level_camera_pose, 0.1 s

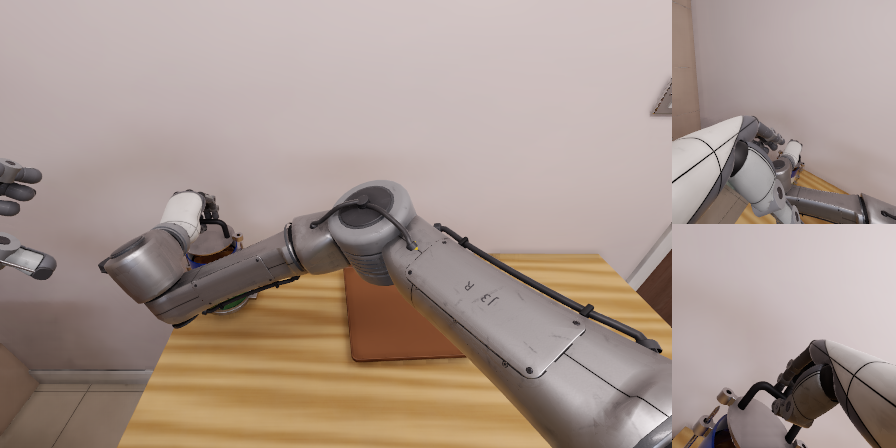R -286 399 548, 3 73 68, -1 -68 74, 7, tips 16 38 134, 25 60 135, 6 61 135, -11 61 131. L -241 140 202, 53 67 52, 67 4 -74, 104, tips 9 10 133, 25 -112 135, 7 -113 135, -11 -113 131. Camera 642, 0 60 80, 100 0 0
R428600387503573568499432574007t500500500i500500500m500500500r500500500 L440535300553567552567504426104t500500500i500500500m500500500r500500500

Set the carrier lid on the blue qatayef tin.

R428602387503574568499432574000t499513496i499493497m500497498r500498499 L440535301553567552567505426104
